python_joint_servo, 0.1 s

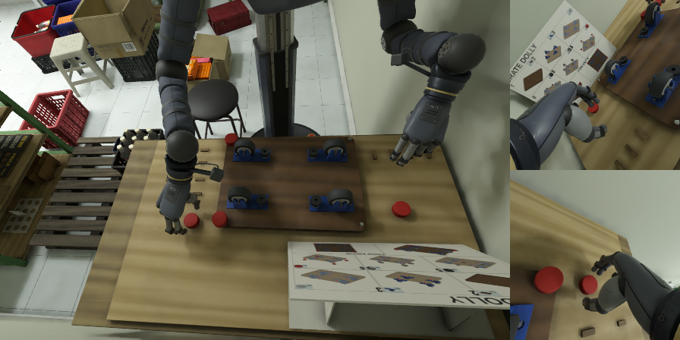R joints 3 29 0 97 2 -74 48, 501 -435 892, 0 0 -100, 73 -68 0, 57, tips 15 11 124, 23 83 125, 6 83 125, -10 40 66, -21 39 60. L joints 20 12 -13 105 33 -87 -21, 526 129 994, 0 0 -100, -73 69 0, 46, tips 16 -16 124, 24 -77 126, 6 -78 126, -10 -40 66, -21 -39 60. Torso joints 842. Camera 801 -253 1548, -51 4 -86, 25 96 -11
right.servo_j([0.054, 0.502, -0.002, 1.694, 0.037, -1.289, 0.845])
right.gripper.move(0.057)
right.move_thumb(0.015, 0.011, 0.124)
right.move_index(0.023, 0.083, 0.125)
right.move_middle(0.006, 0.083, 0.125)
right.move_ring(-0.010, 0.040, 0.066)
right.move_little(-0.021, 0.039, 0.060)
left.servo_j([0.343, 0.215, -0.223, 1.839, 0.584, -1.520, -0.373])
left.gripper.move(0.046)
left.move_thumb(0.016, -0.016, 0.124)
left.move_index(0.024, -0.077, 0.126)
left.move_middle(0.006, -0.078, 0.126)
left.move_ring(-0.010, -0.040, 0.066)
left.move_little(-0.021, -0.039, 0.060)
torso.move(0.842)

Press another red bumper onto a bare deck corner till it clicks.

right.servo_j([0.051, 0.493, -0.008, 1.672, 0.026, -1.263, 0.850])
right.move_ring(-0.010, 0.041, 0.066)
left.move_index(0.025, -0.078, 0.125)
left.move_ring(-0.010, -0.041, 0.066)
